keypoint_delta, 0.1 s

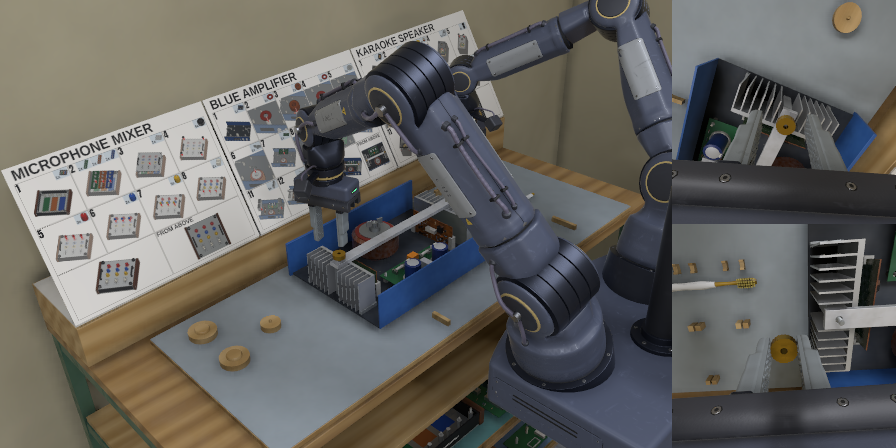R 227 747 1432, 0 100 0, -73 0 -68, 24. L -55 712 1143, 0 100 -1, -87 1 50, 40. Base. Camera 1730, -3 51 86, 100 6 0

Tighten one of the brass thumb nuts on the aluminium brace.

R472490465482500485521499513 L511506524492499483505500518 B500500500
